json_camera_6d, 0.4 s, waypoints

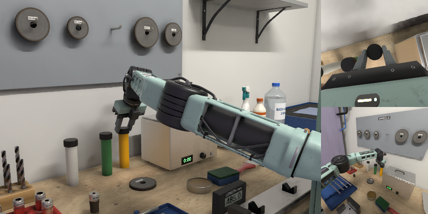R -139 79 1102, -30 79 54, 79 -10 60, 43. Camera 1311, 0 -99 -16
{"arm": {"position": [-0.139, 0.079, 1.102], "rotation": [-0.527, -0.608, 0.594, 0.794, -0.103, 0.599], "gripper": 0.043}}

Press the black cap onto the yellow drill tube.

{"arm": {"position": [-0.139, 0.077, 1.102], "rotation": [-0.527, -0.608, 0.593, 0.794, -0.103, 0.600], "gripper": 0.033}}
